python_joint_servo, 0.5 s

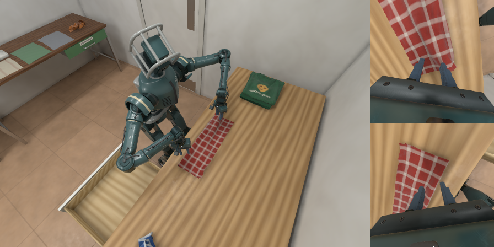R joints 70 63 -78 135 70 -89 127, 358 -219 908, 19 0 -98, -82 -55 -16, 39. L joints 101 47 -111 118 87 -70 -54, 413 166 906, 9 -7 -99, -82 56 -11, 40. Torso joints 377. Base. Camera 646 -590 1902, -34 46 -82, 84 55 -4
right.servo_j([1.228, 1.099, -1.355, 2.354, 1.219, -1.546, 2.215])
right.gripper.move(0.039)
left.servo_j([1.760, 0.828, -1.931, 2.056, 1.522, -1.219, -0.950])
left.gripper.move(0.040)
torso.move(0.377)
base.move(0.000, 0.000, 0.000)

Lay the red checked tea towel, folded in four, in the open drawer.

right.servo_j([1.305, 0.979, -1.408, 2.309, 1.259, -1.569, 1.941])
right.gripper.move(0.042)
left.servo_j([1.733, 0.672, -1.879, 1.828, 1.672, -1.270, -1.402])
